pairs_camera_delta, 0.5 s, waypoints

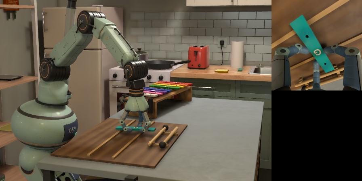R 6 164 1614, 2 97 23, 98 -7 21, 40, tips 0 -29 132, 25 14 132, -24 13 131. Base. Camera 483, -1 -98 -19

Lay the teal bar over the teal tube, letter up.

position x=+13 y=-62 z=+45 rotation rx=+0.0 ry=+1.8 rz=+0.3 grip=-17 thumb thumb_x=+0 thumb_y=+4 thumb_z=-1 index index_x=-8 index_y=-4 index_z=-3 middle middle_x=+6 middle_y=-2 middle_z=-1 | base forward=+0 left=+0 turn_left=+0.0
